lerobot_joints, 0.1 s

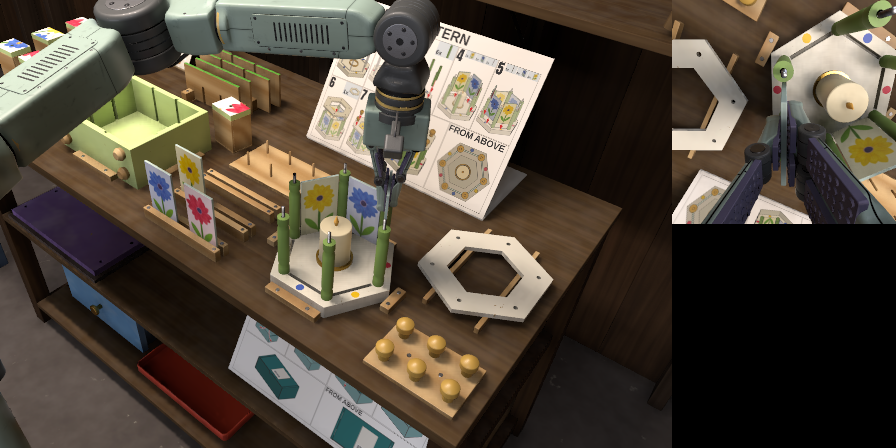R joints 8 100 84 86 81 97 79, 576 -443 165, 0 -1 -100, -11 99 -1, 3. Torso joints 618. Camera -140 -526 701, 75 17 -64, 25 -97 4
{"j1.pos": 7.9, "j2.pos": 99.8, "j3.pos": 83.6, "j4.pos": 85.9, "j5.pos": 80.6, "j6.pos": 96.6, "j7.pos": 78.9, "grip.pos": 2, "t1.pos": 617.8}

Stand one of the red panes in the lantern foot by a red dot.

{"j1.pos": 7.3, "j2.pos": 97.6, "j3.pos": 85.6, "j4.pos": 87.4, "j5.pos": 82.6, "j6.pos": 94.2, "j7.pos": 78.5, "grip.pos": 0, "t1.pos": 617.9}
